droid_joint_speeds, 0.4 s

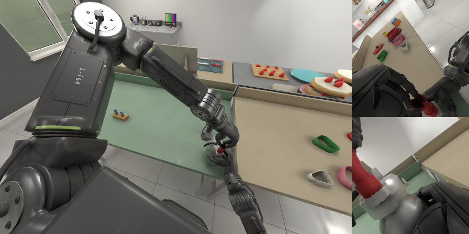R joints -11 26 -34 119 -17 -15 114, 420 -15 882, 34 92 -20, 94 -34 1, 66, tips 13 0 104, 19 78 105, 4 79 106, -9 80 102, -21 76 91. L joints 120 26 -124 123 84 -25 30, 395 -26 1003, 0 0 -100, -32 95 0, 10, tips 11 -28 104, 20 -56 106, 5 -45 103, -8 -34 55, -18 -33 49. Torso joints 731. Base. Head 27 48. Camera 122 35 1399, 59 30 -75, 45 -89 0

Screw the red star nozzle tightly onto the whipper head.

[0.00, 0.00, 0.00, 0.00, 0.00, 0.00, 0.00, 0.36, 0.000, 0.000, 0.000, 0.000, 0.000, 0.000, 0.000, 0.000, 0.000, 0.000, 0.000, 0.000, 0.000, 0.000, 0.000, -0.30, 0.12, 0.28, -0.22, 0.95, -0.23, -1.58, 1.00, 0.001, -0.001, 0.002, 0.000, 0.005, -0.001, 0.001, 0.001, 0.001, 0.000, 0.001, -0.006, 0.002, 0.000, -0.004, 0.000, 0.000, 0.000, 0.000, 0.00, 0.00]
